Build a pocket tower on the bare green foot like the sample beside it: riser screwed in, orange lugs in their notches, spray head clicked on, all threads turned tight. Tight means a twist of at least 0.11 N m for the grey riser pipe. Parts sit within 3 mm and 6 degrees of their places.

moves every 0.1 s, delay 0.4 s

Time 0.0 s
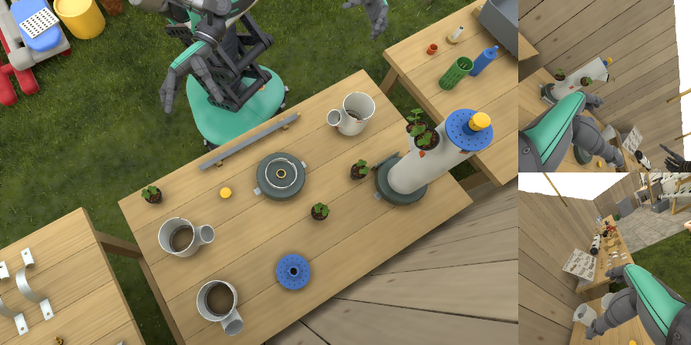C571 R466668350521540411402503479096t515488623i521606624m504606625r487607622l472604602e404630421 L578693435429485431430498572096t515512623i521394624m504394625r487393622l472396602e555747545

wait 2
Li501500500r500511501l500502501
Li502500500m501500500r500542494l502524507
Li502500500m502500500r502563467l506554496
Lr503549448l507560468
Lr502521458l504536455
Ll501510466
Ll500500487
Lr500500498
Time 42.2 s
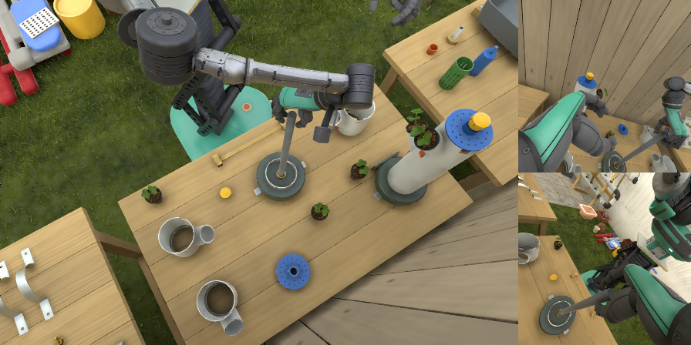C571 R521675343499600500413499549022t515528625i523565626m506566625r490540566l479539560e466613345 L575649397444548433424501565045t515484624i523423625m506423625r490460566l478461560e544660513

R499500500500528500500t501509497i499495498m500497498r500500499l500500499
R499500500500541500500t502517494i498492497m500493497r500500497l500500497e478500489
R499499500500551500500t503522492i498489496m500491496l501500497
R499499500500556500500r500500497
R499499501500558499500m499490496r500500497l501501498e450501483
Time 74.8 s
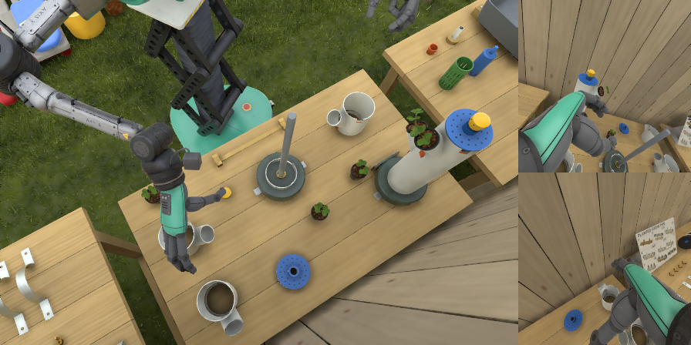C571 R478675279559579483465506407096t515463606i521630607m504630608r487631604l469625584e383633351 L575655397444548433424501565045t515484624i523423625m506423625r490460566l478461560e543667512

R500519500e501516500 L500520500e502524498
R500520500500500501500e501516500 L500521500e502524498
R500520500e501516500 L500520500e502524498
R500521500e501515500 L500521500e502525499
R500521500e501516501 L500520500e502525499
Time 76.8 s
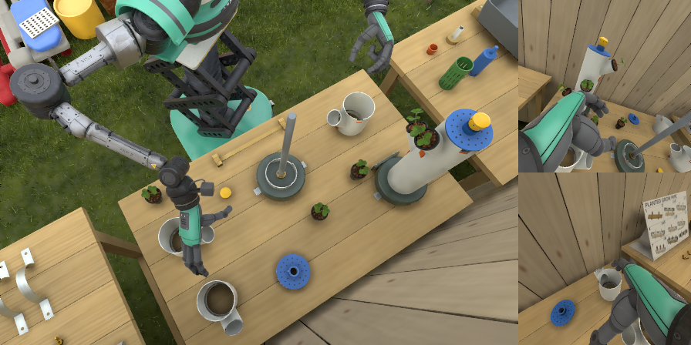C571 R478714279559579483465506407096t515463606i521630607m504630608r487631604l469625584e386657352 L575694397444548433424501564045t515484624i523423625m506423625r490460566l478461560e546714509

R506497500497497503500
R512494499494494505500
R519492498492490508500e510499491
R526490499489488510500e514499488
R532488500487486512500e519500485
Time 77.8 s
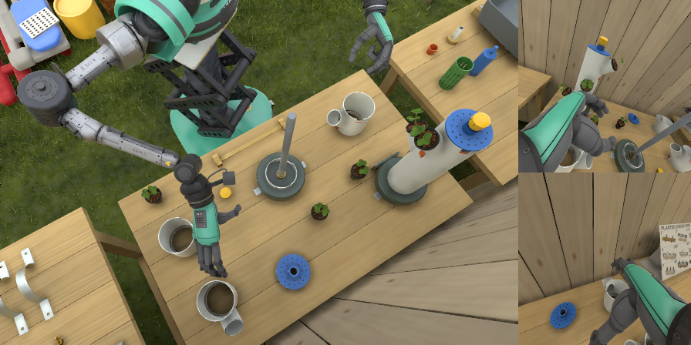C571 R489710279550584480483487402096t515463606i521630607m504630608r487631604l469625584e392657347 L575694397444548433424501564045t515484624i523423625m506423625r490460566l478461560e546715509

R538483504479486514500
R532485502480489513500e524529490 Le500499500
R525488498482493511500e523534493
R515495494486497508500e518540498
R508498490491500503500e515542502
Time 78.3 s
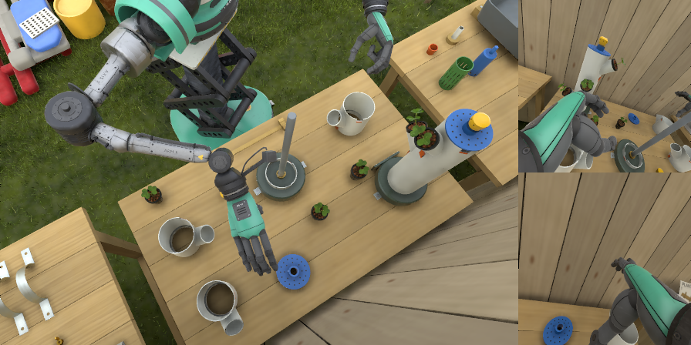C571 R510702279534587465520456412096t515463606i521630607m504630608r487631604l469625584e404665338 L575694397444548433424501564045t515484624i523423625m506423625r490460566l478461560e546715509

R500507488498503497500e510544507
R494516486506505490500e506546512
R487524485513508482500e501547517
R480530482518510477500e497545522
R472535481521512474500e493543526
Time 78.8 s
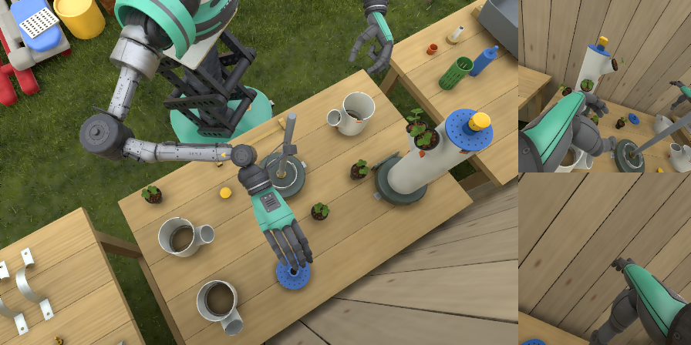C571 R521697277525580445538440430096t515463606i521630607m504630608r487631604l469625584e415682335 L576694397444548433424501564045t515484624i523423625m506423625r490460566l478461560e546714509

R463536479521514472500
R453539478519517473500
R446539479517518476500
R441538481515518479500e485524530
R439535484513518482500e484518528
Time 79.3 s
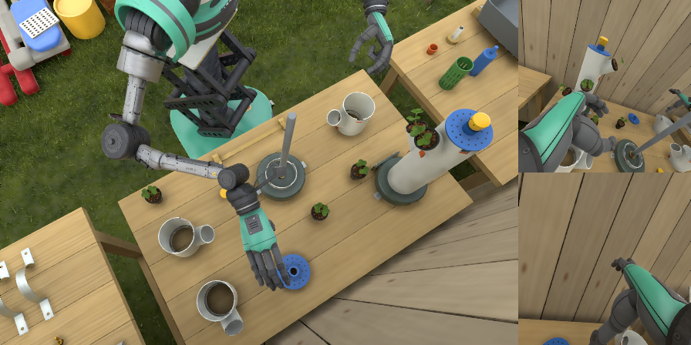C571 R512711268546580461505454411096t515463606i521630607m504630608r487631604l469625584e414709347 L576694397444548433424501564045t515484624i523423625m506423625r490460566l478461560e546715509

R441532487511517485500e485514526
R445528491508516487500e488511524
R451523494506514490500e490509521
R461517497504511493500e492506517
R472512498503507495500
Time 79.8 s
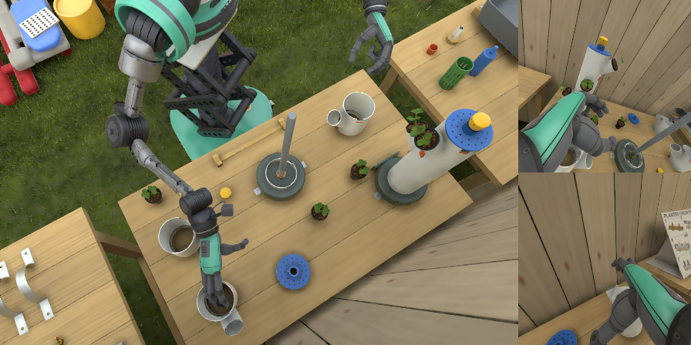C571 R483730259564568464463486408096t515463606i521630607m504630608r487631604l469625584e406721363 L575694397444548433424501564045t515484624i523423625m506423625r490460566l478461560e546715509

R484506499502504498500
hold
hold
R501500500
hold
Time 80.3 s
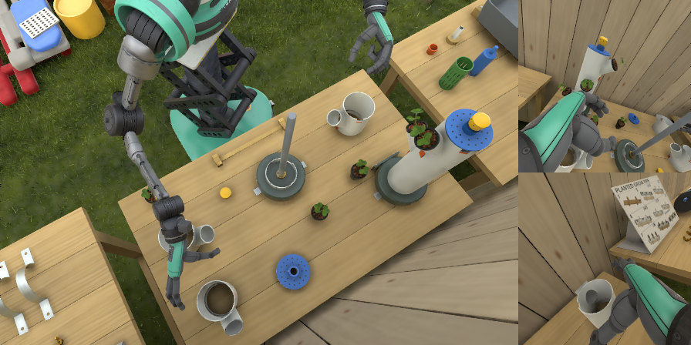C571 R464739256566562457446500416096t515463606i521630607m504630608r487631604l469625584e402723370 L575694397444548433424501564045t515484624i523423625m506423625r490460566l478461560e546715509

hold
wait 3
R498505496498502498500t500503503i500496503m500496503r500497503l501497504
R496510492497503497500t500505505i500495505m500495505r500495505l501496505
R495512491498503497500m500495504r500495504l501496505
R496509492499502498500t500503503i500496503m500496503r500496503
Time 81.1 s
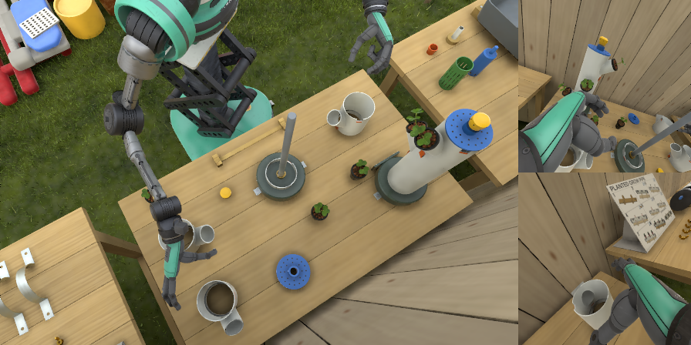C571 R462739256566562457445501417096t515463606i521630607m504630608r487631604l469625584e402724370 L575694397444548433424501564045t515484624i523423625m506423625r490460566l478461560e546715509

R498506495499502499500t500503502i500497502
Ri500496502
Rt500499500i500499501
Rt500502501i500499501m500499500
R499500500t501510506i500495503m500496502
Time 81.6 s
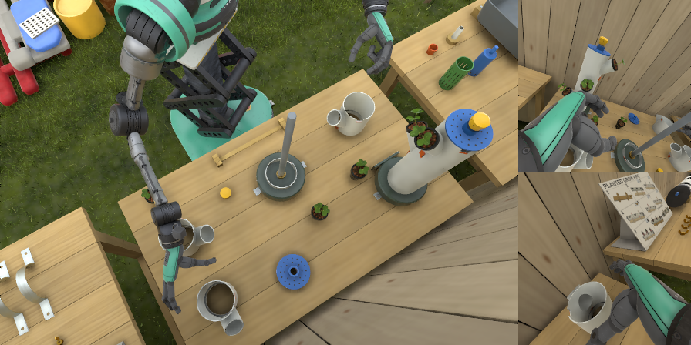C571 R460744252566558453442501419096t515469611i521624612m504624613r487625609l471620589e405726371 L575694397444548433424501564045t515484624i523423625m506423625r490460566l478461560e546715509

Rt500501500i500499500m500500501
Rt500505503i500497501m500499501
Rt500495497i500504498m500502499
R502501499t500497499i500501501m500498502r500498502l501497503
R509509495t500499500i500498502m500496503r500495504l501495505
R516517490t500503502i500495504m500495504l501495505
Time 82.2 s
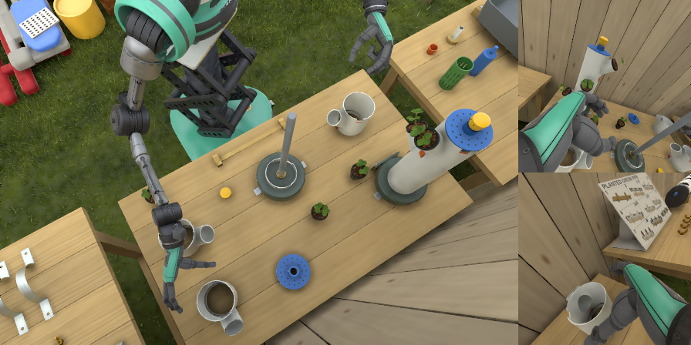C571 R460744252566558452441500419096t515474615i521619615m504622615r487624610l471620589e406726371 L575694397444548433424501564045t515484624i523423625m506423625r490460566l478461560e546715509

R520520487t500504502i500494504m500495503r500495504l500495504
R520518486t500503502i500495504m500495504r500495503l500495504
R517515488t500502501i500494503m500495503r500495503l500495504
R513511491t500503501i500493504m500495503r500495503l500495504
R508506495t500504502i500493504m500495503r500496503l500495503
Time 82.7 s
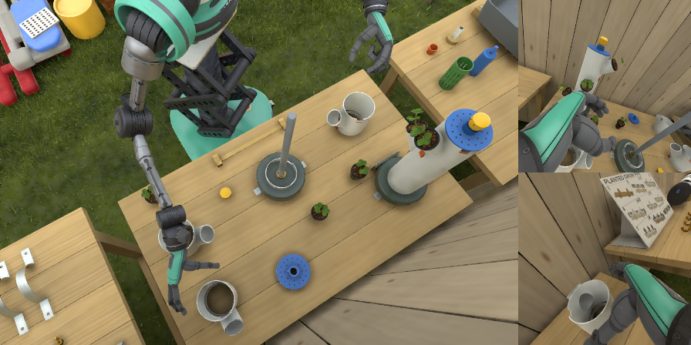C571 R463747250566558452441500419096t515473615i521618617m504618618r487620613l472616594e410727369 L575694397444548433424501564045t515484624i523423625m506423625r490460566l478461560e546715509

Rt500504503m500495503r500495503l500495504
Rt500503502i500500499m500495502r500495503l500495503
Rt500503502m500494501r500495502l500498502
Rt500506503m500495500r500495501
Rt500501500m500494500r500495501l501498501
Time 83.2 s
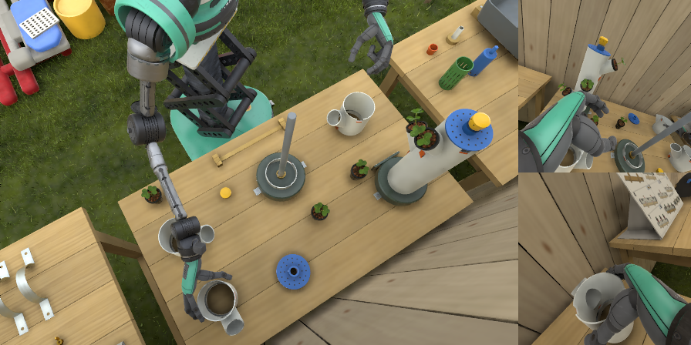C571 R471755244566558452441500419096t515480618i521609623m504610624r487612619l472606601e419728365 L575694397444548433424501564045t515484624i523423625m506423625r490460566l478461560e546715509

Rm500494500r500494500l501496502
Rm500494501r500495500l500496502
Rt500502501i500499500m500499500r500495500
Rt500514504i500493502m500498500
Rt501527506i500488504m500495500
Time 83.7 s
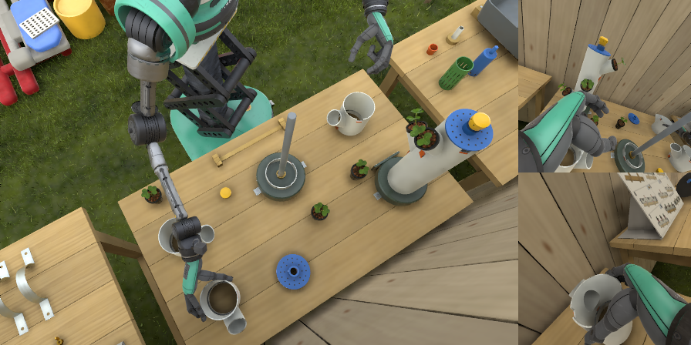C571 R471754245566558452441500419096t515482620i521608623m504602625r488605621l472602604e419728365 L575694397444548433424501564045t515484624i523423625m506423625r490460566l478461560e546715509

Rt500534505i499483504m500490500
Rt500531504
Ri499483504m500487501
Rr500495501
R500500500
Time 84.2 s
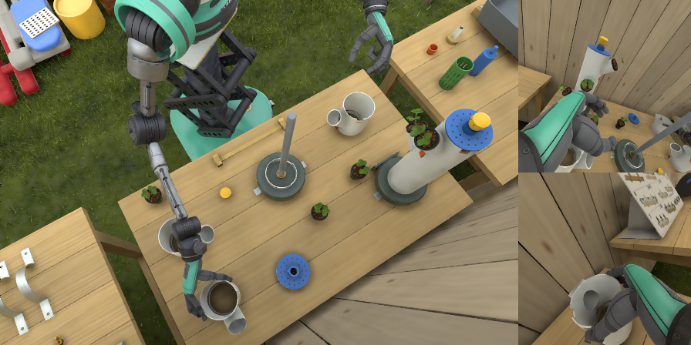C571 R471755245566558452441500419096t516486622i521605624m504600625r488598622l472596607e419728365 L575694397444548433424501564045t515484624i523423625m506423625r490460566l478461560e546715509

Rt498528503
hold
R500498500
R500487500e493496497
R501474500500498499500t497527502i500481504m501485500
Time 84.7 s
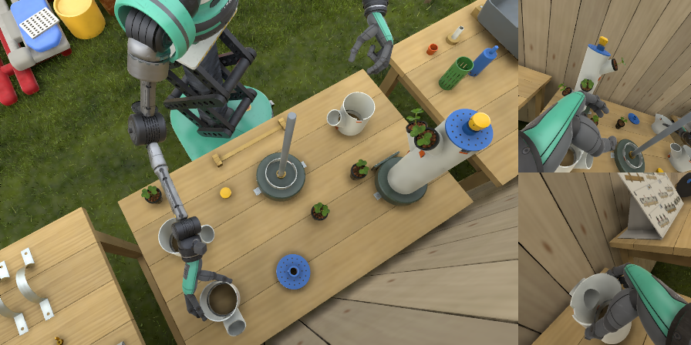C571 R471755244566558452441500419096t517487622i521606624m504601625r487598622l472596607e419728365 L575694397444548433424501564045t515484624i523423625m506423625r490460566l478461560e546715509

R507459501500495499500
R513452504500491500500
R520450506499486500500t496526502m501484500
R525454507499482500500
R529456507500481500500
R530457507500480500500e488467475
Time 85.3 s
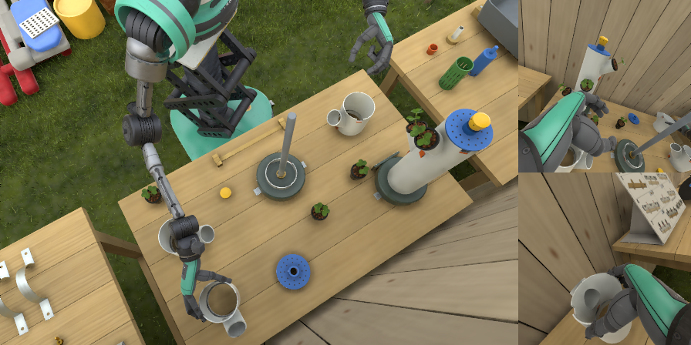C571 R472746245568558454443501418096t516488623i521606624m504602625r487599622l472596606e415725363 L575694397444548433424501564045t515484624i523423625m506423625r490460566l478461560e546715509

R530457507500480500500t497524503m501483501r501494501e492465475
R530457507500480500500
R530455507499480500500
R530456508499480500500
R530455510500480499500
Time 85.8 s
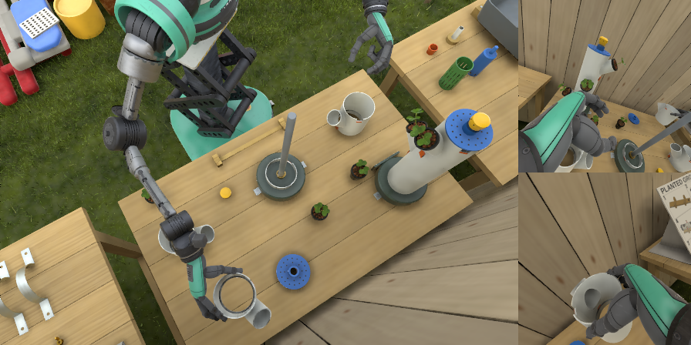C571 R487721249578558478473500404096t515489623i521606624m504603625r487599622l472596606e407709350 L575695397444548433424501564045t515484624i523423625m506423625r490460566l478461560e546715509

R530454511500480499500
R529453513500481499500
R527452515499482500500t500525503i500484504m500484500
R525451518499483500500
R524451521500484499500
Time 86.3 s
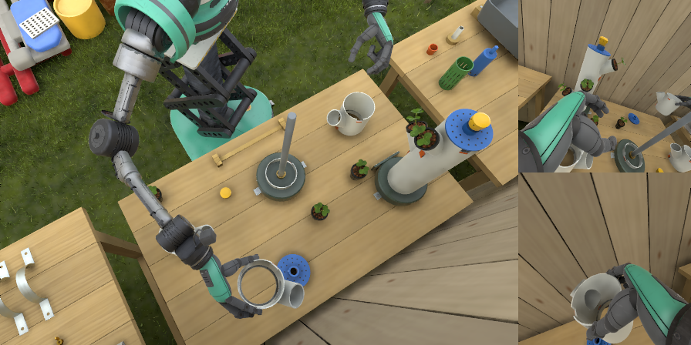C571 R502702254581558504505501400096t513487622i521604624m504602625r488599622l472596606e410696341 L575694397444548433424501564045t515484624i523423625m506423625r490460566l478461560e546715509

R523452524500485499500
R522453526500486499500
R519453528500487499500
R517454531500489499500
R514454533500490499500
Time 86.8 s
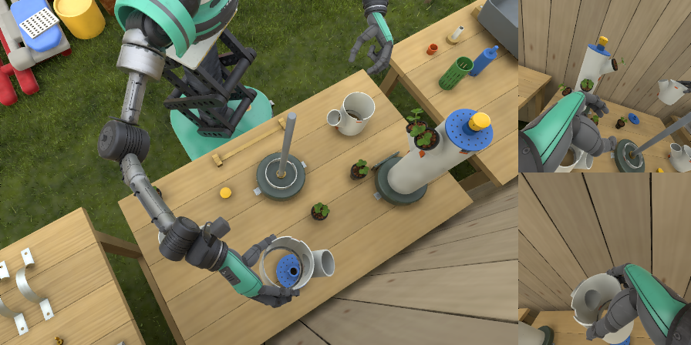C571 R516678263576558529536500407096t514487622i521605624m504602625r488599622l472596606e423685334 L575694397444548433424501564045t515484624i523423625m506423625r490460566l478461560e546715509

R513455536500491499500t501524503i499482504r500495501
R511457537500492499500
R509459539500492500500
R507461541500491500500
R506463544501489499500
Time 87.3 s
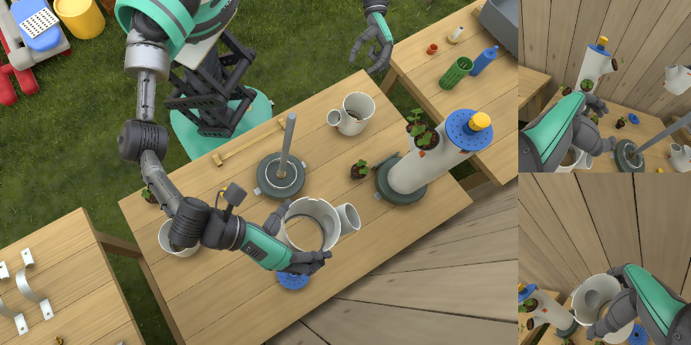C571 R526655278568558545555500417096t514488622i521605624m504602625r488599622l472596606e436678331 L576694397444548433424501564045t515484624i523423625m506423625r490460566l478461560e546715509

R503468547501488499500
R500474549500486500500
R495482552500484500500
R491491553500482500500e499503500
R487501553500481500500t498524503i500483504e494511500
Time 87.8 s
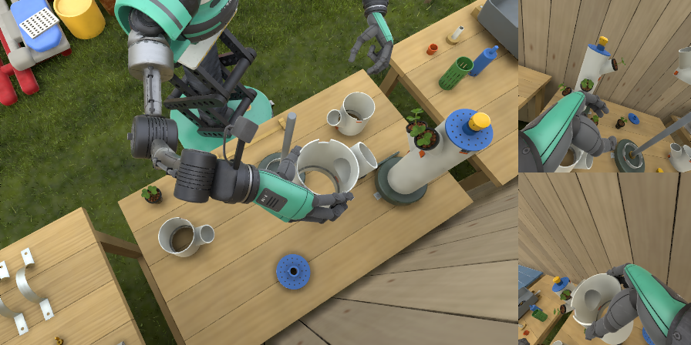C571 R530633301559557557569500428096t516487622i521605624m504601625r487598622l472596606e446670331 L575694397444548433424501564045t515484624i523423625m506423625r490460566l478461560e546715509

R484509551500481500500
R484519546500482500500
R487530539500485500500
R492543524500490500500
R496552510
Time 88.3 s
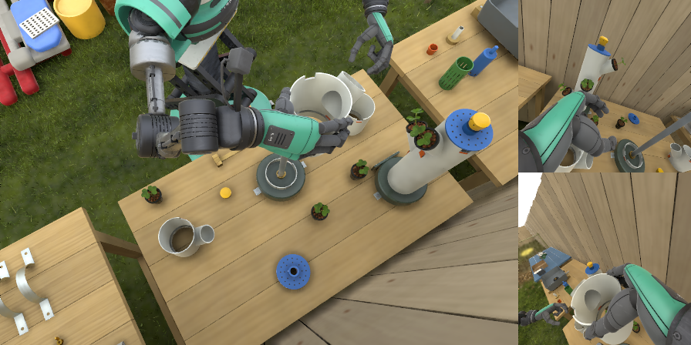C571 R526628329540558571587500451096t515487622i521605624m504601625r487598622l472596606e446673331 L576694397444548433424501564045t515484624i523423625m506423625r490460566l478461560e546715509

R499557501t497523502
R500558499
R500558499
R500557500
R501557500
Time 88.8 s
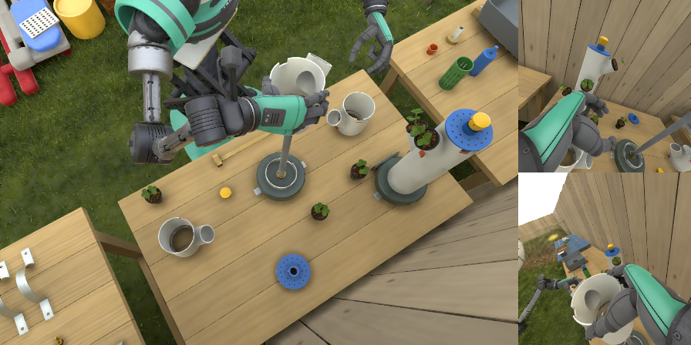C571 R521645343527558577594500467096t515487622i521605624m504601625r487598622l472596606e438685332 L576694397444548433424501564045t515484624i523423625m506423625r490460566l478461560e546715509

R501557500
R500557500
R500557500
R500557500t498521502
R500557500
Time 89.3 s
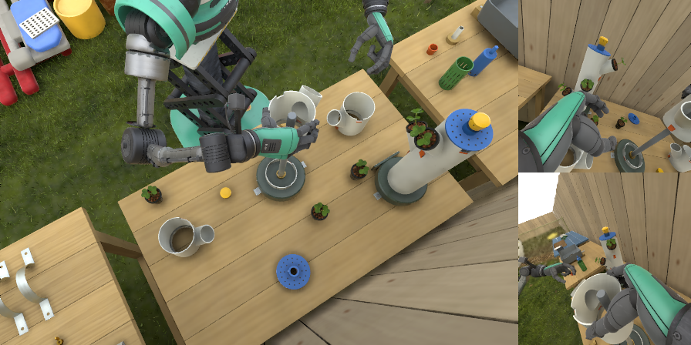C571 R521674343527557577594500467096t515488623i521605624m504602625r487599622l472596606e427703340 L576694397444548433424501564045t515484624i523423625m506423625r490460566l478461560e546715509

R499557500
R499557500
R500554500
R500550500
R500538500
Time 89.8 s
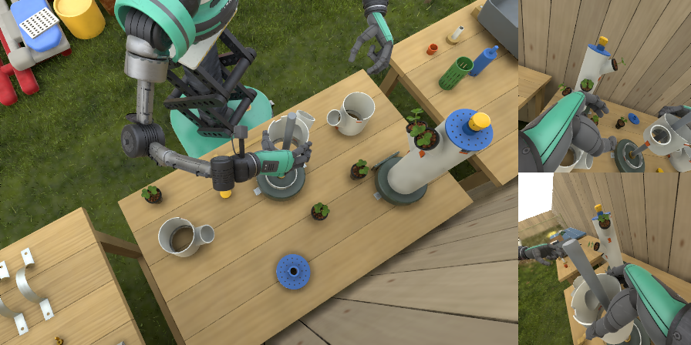C571 R521704343527557578595500467096t515488623i521605624m504602625r487599622l472596606e421716351 L575694397444548433424501564045t515484624i523423625m506423625r490460566l478461560e546715509

R500526500
R500513500
R500505501
R500500500
Ri500482504
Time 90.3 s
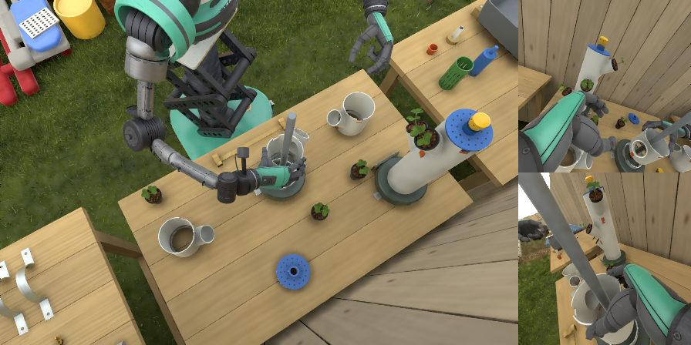C571 R521730343527557578595500467096t515488623i521605624m503602625r487599622l472596606e419724360 L576694397444548433424501564045t515484624i523423625m506423625r490460566l478461560e546715509

R499499500
hold
Rm501483500r500494501
hold
R500500499
R500504496502499500500
R500509494504498500500
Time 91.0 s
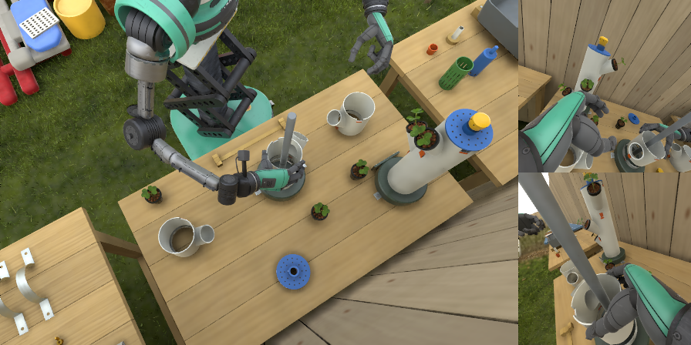C571 R521734343527557577595500467096t515488623i521605624m504602625r487598622l472596606e419725361 L575694397444548433424501564045t515484624i523423625m506423625r490460566l478461560e546715509

R500512494
R499512496502499500500
R499510498
R499509500501500500500
R500508500
R500507500
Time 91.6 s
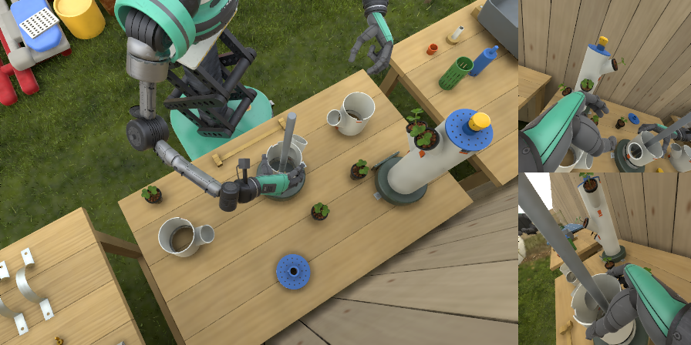C571 R521739340525554580595501469096t515488623i521605624m504602625r487598622l472596606e421725360 L576694397444548433424501564045t515484624i523423625m506423625r490460566l478461560e546715509

R500504500
hold
R499500500
hold
hold
